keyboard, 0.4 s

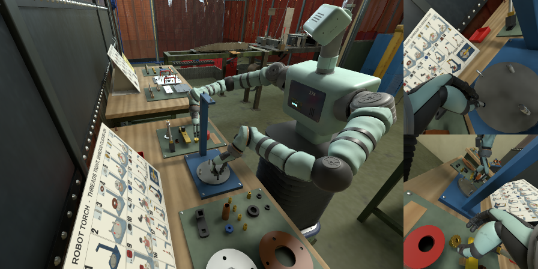R -21 558 872, 0 100 0, -1 0 -100, 37, tips 13 14 104, 20 64 105, 5 64 105. L 80 563 570, 0 100 0, 97 0 26, 1, tips 13 -34 104, 20 -46 105, 6 -48 105. Base. Camera 624, 1 55 84, 100 -1 0

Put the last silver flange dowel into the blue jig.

R> x1 L> d1 f3 k2 j3 x1
